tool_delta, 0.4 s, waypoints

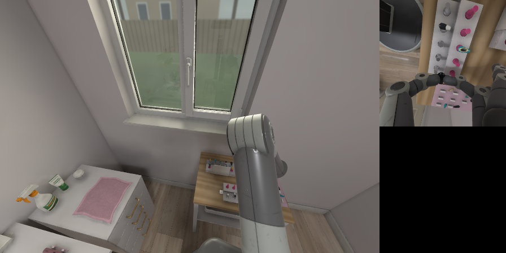R 398 794 360, 1 100 2, 4 -2 100, 6, tips 0 -18 158, 30 115 165, 0 11 159, -30 115 165. Base. Camera 891, 0 62 79, 100 0 0

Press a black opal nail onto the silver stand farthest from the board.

R585503500500502446494t500503499i500500500m500496498r500500500 B500500500
